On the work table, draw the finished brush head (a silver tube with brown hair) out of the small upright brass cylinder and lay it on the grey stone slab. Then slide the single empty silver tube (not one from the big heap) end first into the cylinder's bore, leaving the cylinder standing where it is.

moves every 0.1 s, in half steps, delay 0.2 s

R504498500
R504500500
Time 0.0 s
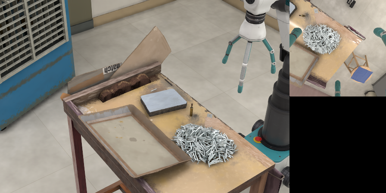C537 R586717574500600500565500424175t500404700i583548700m417548700e566658663

Re500500498
R502500500e500496498
R502500500e500488500
Re498484500
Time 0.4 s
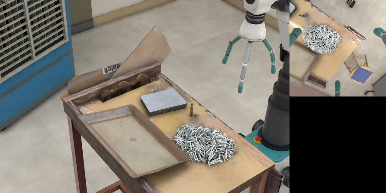C537 R586718574500600500565500424175t500404700i583548700m417548700e566658663

Re498480500
Re498476500
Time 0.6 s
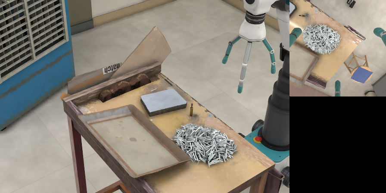C537 R586717574500600500565500424175t500404700i583548700m417548700e566657663

Re498474500
Re498472500
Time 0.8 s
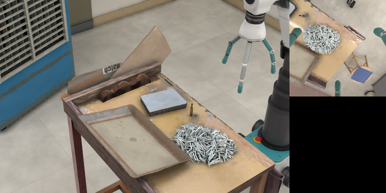C537 R586717574500600500565500424175t500404700i583548700m417548700e566655663

Re498472500
Re498472500
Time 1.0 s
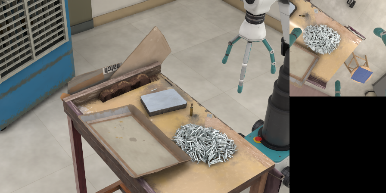C537 R586718574500600500565500424175t500404700i583548700m417548700e566652664

Re498472500
R504498500e498474500
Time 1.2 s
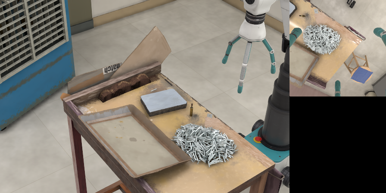C537 R586718574500600500565500424175t500404700i583548700m417548700e565649664

Re498478498
R504496500e498482498
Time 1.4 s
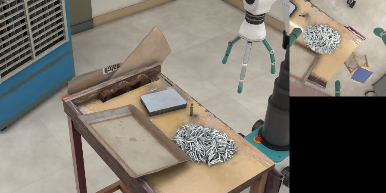C537 R586718574500600500565500424175t500404700i583548700m417548700e565648664

Re498488498
hold
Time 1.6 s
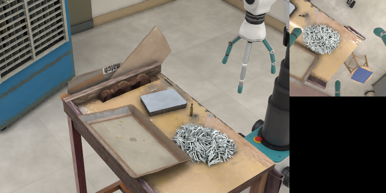C537 R586718574500600500565500424175t500404700i583548700m417548700e565646664

hold
hold
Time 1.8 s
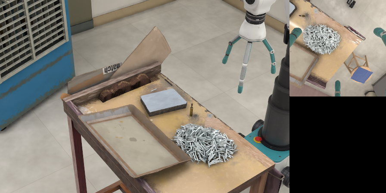C537 R586718574500600500565500424175t500404700i583548700m417548700e565644664

hold
R497506514500492500500t500504500i496498500m504498500
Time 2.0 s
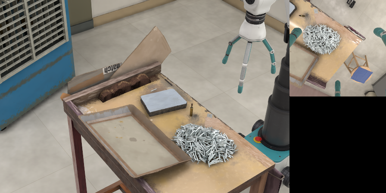C537 R586718574500600500565500424175t500404700i583548700m417548700e565644664

R493520528500484500500t500510500i492495500m508495500
R484538551500472500500t500512500i490494500m510494500
R477554567500462500500t500511500i490495500m510495500e445524556
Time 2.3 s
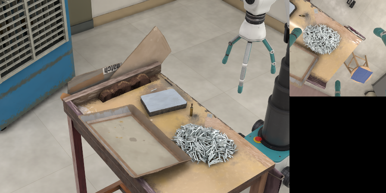C537 R586718574500600500565500424175t500405700i582547700m418547700e565644664

R472562579500456500500t500511500i490495500m510495500
R472566583500452500500t500511500i491495500m509495500
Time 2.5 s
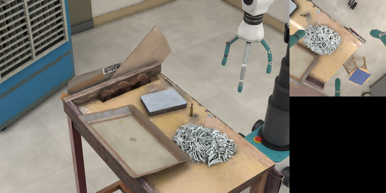C537 R585720578500600500570500428159t500414700i575543700m425543700e562645667

R472568583500452500500t500511500i491494500m509494500
R472568583500452500500t500511500i491494500m509494500
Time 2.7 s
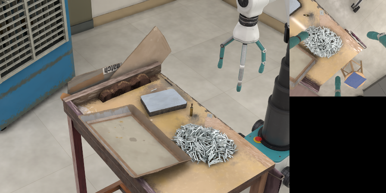C537 R583725584500600500578500437144t500421700i568540700m432540700e557647672

R472566583500452502500t500511500i491494500m509494500e453536572
R472566583502452502500t500511500i490495500m510495500e457536572
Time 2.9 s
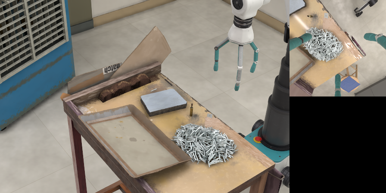C537 R579732592500600500587500451126t500431700i561535700m439535700e550652681

R472566583502452502500t500511500i490495500m510495500e461534572
R472566583502452500500t500511500i490494500m510494500e463538574
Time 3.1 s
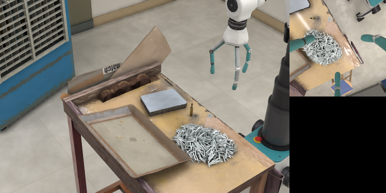C537 R577738599500600499593500463112t500439700i555531700m445531700e546654687

R470568585500452500500t500512500i490494500m510494500e464540580
R470566583500452500500t500512500i490494500m510494500
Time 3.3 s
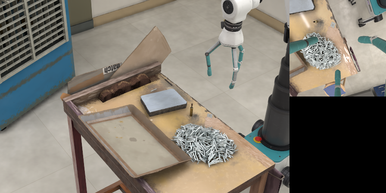C537 R575742604500600500596500473101t500444700i549529700m451529700e545656689

R472566581500454500500t500512500i490494500m510494500
R475560577500456500500t500512500i489494500m511494500
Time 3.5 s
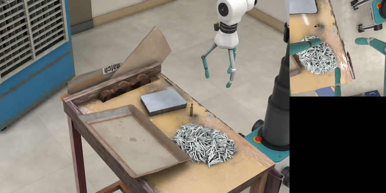C537 R572747610500600500599500486085t500452700i543525700m457525700e542659696

R479552565502462500500t500512500i489494500m511494500
R484540551500470500500t500513500i489494500m511494500
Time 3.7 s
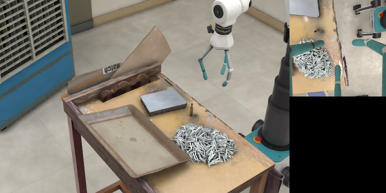C537 R570753617500600500600500499070t500460700i537521700m463521700e539662702

R491524532t500513500i489494500m511494500
Rt500506500i490494500m510494500
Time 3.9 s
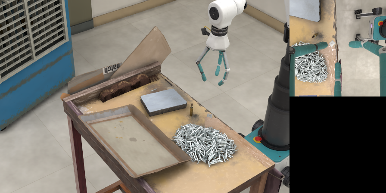C537 R567759624500600500599500513049t500471700i528516700m472516700e537666709

Rt500504500i495497500m505497500
R504500500502498502500t500504499i497498499m503498499
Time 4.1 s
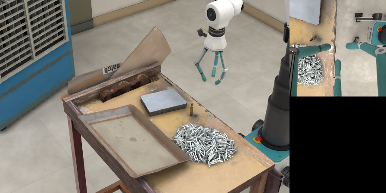C537 R566761626500600500598500517037t500478700i522513700m478513700e537667711

Rt500502500i499499500m501499500
hold
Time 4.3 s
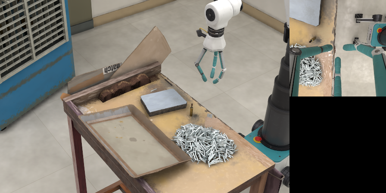C537 R566761627500600500598500518026t500481700i517510700m483510700e537667711

R502496500500500500500t500499500
R502496500
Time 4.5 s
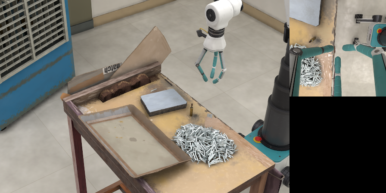C537 R566761627500600500598500519024t500483699i516509699m484510699e537667711

R494502494t500501500i499499500m501499500
R481512483
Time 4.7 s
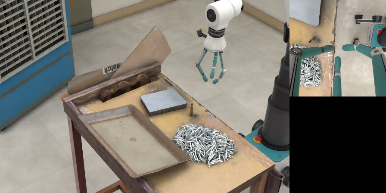C537 R566761627500600500598500519024t500482700i516509700m484509700e537667711

R461526466e501512482
R442540451
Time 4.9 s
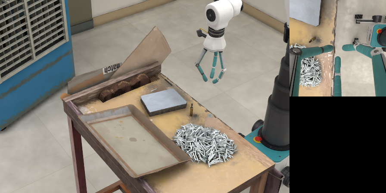C537 R566761627500600500598500519023t500482699i516509700m484509700e537667711

R432548443
R432550443
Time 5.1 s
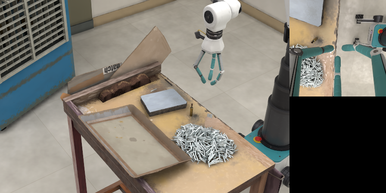C537 R562764624500600500598500519022t500483700i515508700m485508700e537669708

R440542451
R452532462
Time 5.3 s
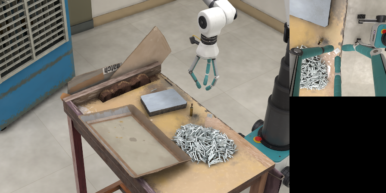C537 R558767620500600500598500519022t500483700i515508700m485508700e537670706

R467520473
hold
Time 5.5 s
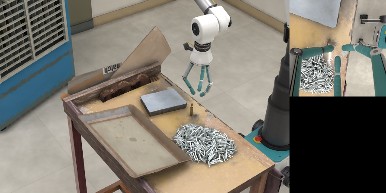C537 R552771616500600501598499519022t500483700i515508700m485508700e538673703

R494504494
hold
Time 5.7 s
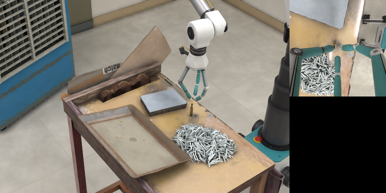C537 R549773614500600501598500519022t500483700i515508700m485508700e538675701

hold
hold
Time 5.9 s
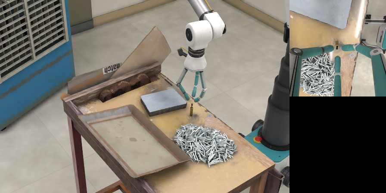C537 R548774613500600500598500519022t500483700i515508700m485508700e538675700

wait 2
R504496500
R506494498
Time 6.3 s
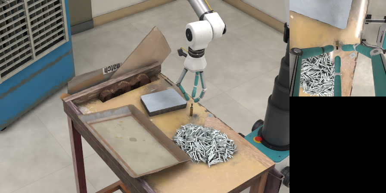C537 R548774613500600500598500519022t500483700i515508700m485508700e538675700

hold
hold
hold
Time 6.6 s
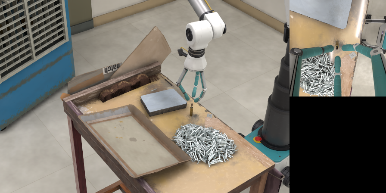C537 R548774613500600500598500519022t500483700i515508700m485508700e538675700

hold
R502514498t500502499i497499499m503499499
R500532496t500506498i492496497m508496497e500516496
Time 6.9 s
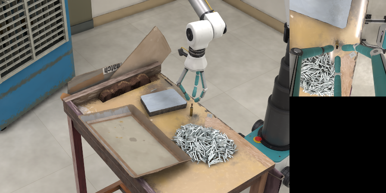C537 R548774613500600500598500519022t500483700i515508700m485508700e538675700

R500544496t500501500i498499500m502499500e502522490
R500544496t500503499i496497499m504497499e502522492
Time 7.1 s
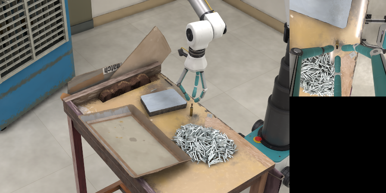C537 R548775612500600500598500519015t500486699i512507698m488507698e538676700

R502530498498500500500t500499501i502501501m498501501e500518500
Ri502501501m498501501e500508500
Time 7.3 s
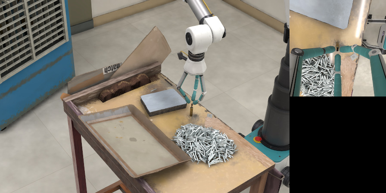C537 R548779612500600500598500519013t500486699i511506699m489506699e538677699

hold
Rt500502501i499500501m501500501
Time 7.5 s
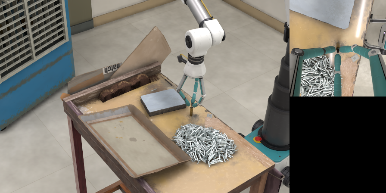C537 R548782612500600500598500519014t500486699i511506699m489506699e539679699

Rt500505500i496498500m504498500
Rt500505500i495498500m505498500
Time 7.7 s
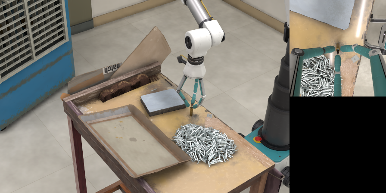C537 R548782612500600499598500519015t500486700i512507700m488507700e539678699

Rt500506500i495497500m505497500
Rt500505500i496497500m504497500
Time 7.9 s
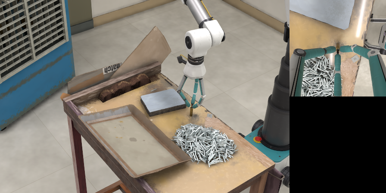C537 R548782612500600499598500519009t500489700i510505700m490505700e539678699

Rt500506500i495497500m505497500
Rt500504498i495497498m505497498
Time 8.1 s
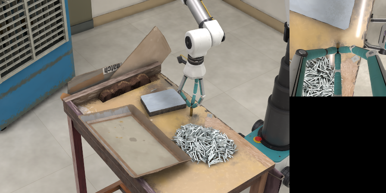C537 R548782612500600499598500519003t500492700i507504700m493504700e539678699

Rt500507496i490494495m510494495
Rt500511495i485491492m515491492
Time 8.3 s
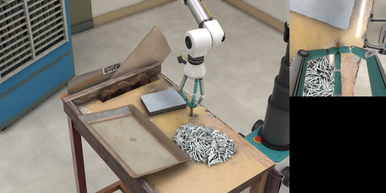C537 R548782612500600499598500519002t500494701i507504701m493504701e539678699

Ri486492493m514492493
Rt500510496
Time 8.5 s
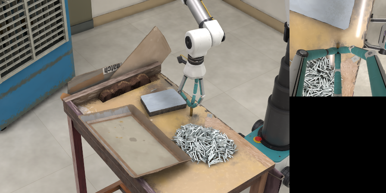C537 R548782612500600499598500519000t500494699i506503699m494503699e539678699

hold
hold
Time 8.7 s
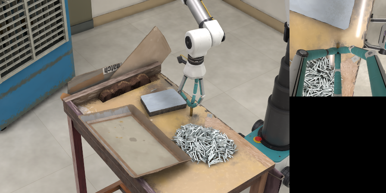C537 R548782612500600499598500519000t500494699i506503699m494503699e539678699

R502480500
R502460500
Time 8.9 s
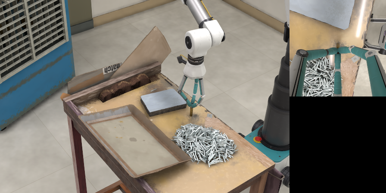C537 R548782612500600499598500519000t500494699i506503699m494503699e539678699

R502440498
R502434502500500502500
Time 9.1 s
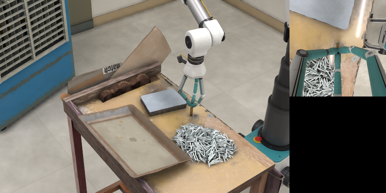C537 R548780612500600499598500519000t500494699i506503699m494503699e538677699

R498444510498496510500
R493462518491490522500
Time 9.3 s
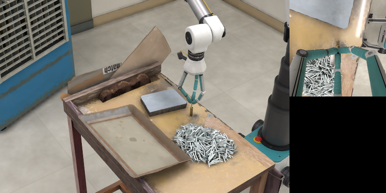C537 R548776612500600499598500519000t500494699i506503699m494503699e538676700

R487482527487486531500
R486498533484484539500
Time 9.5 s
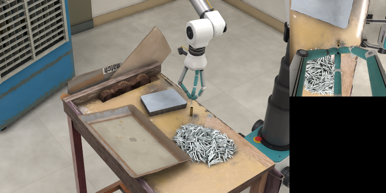C537 R547771613496600498598505521000t500494699i506503699m494503699e538673702

R484508537482482541500
R484512535482480543500
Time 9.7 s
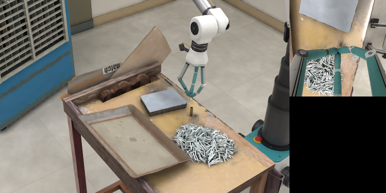C537 R545770615488599494596513524000t500494699i506503699m494503699e538672704

R484514535482480543500e491518558
R484516535482480543500e494528552
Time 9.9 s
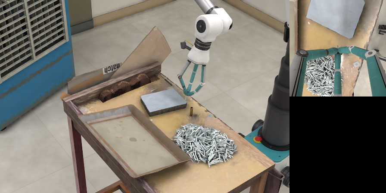C537 R542771618475596487592528528000t500494699i506503699m494503699e536673711

R484516535482480541500e493532556
R482516537482480541500
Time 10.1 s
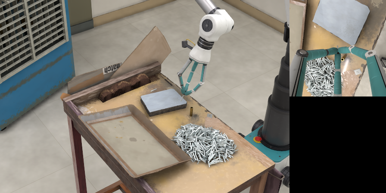C537 R540772620464591481586540532000t500494699i506503699m494503699e536675715

R482518537480480543500e499562562
R482518537480482543500e503580570
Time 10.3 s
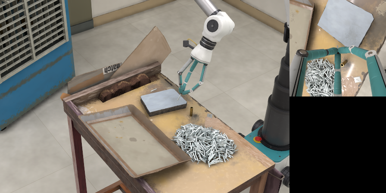C537 R538774623456586475579551534000t500494699i506503699m494503699e535678719

R482518537480482543500e509590576
R482518537482482543500e512592583
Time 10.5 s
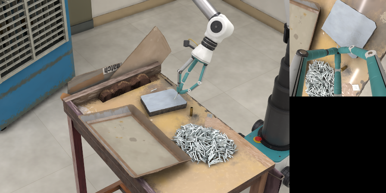C537 R536774625449581469573559535000t500494699i506503699m494503699e535680721

R485520531482482539500t500509497i486492494m514493494e519588575
R487522525484484533500e521580567
